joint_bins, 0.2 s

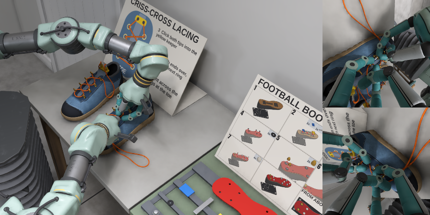R joints 88 44 -90 117 -107 41 30, 505 -13 92, 28 76 -58, -71 -25 -66, 8, tips 0 24 111, 5 3 144, -5 3 144. L joints 105 -7 -119 35 -90 137 -144, 527 0 113, -47 -2 -88, -57 -76 31, 21, tips 0 -28 101, 12 -7 147, -12 -7 146. Torso joints 203. Base. Camera 533 -887 1000, 10 71 -70, 99 -14 0

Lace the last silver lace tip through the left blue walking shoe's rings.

128 128 128 128 128 128 128 20 128 128 128 133 128 131 123 128 131 127 132 133 140 130 118 141 38 128 128 128 128 128 128 128 128 128 128 128 128 128
